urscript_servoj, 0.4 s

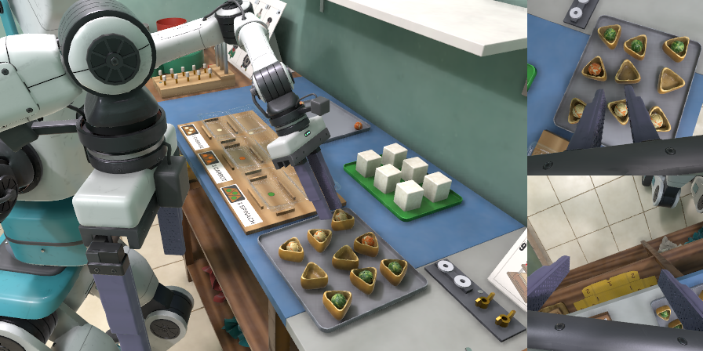R joints -5 120 31 106 -54 103 -150, 342 -376 261, 0 0 -100, 0 100 0, 128. L joints 106 22 -102 98 -99 61 51, 549 -12 103, 43 -26 -86, -51 -86 0, 28. Torso joints 258. Base. Camera 485 -688 616, -8 83 -55, 100 8 -1
servoj([-0.0956, 2.0859, 0.5486, 1.8451, -0.9414, 1.7953, -2.6211]) # right
rq_move(0) # right
servoj([1.8490, 0.3762, -1.7720, 1.7078, -1.7290, 1.0708, 0.8822]) # left
rq_move(200) # left
set_torso([0.258])
set_base([0.000, 0.000, 0.0000])

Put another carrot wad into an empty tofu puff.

servoj([-0.0954, 2.0861, 0.5482, 1.8471, -0.9428, 1.7945, -2.6201]) # right
servoj([1.8642, 0.7455, -1.7902, 1.9132, -1.7004, 1.0605, 0.6985]) # left
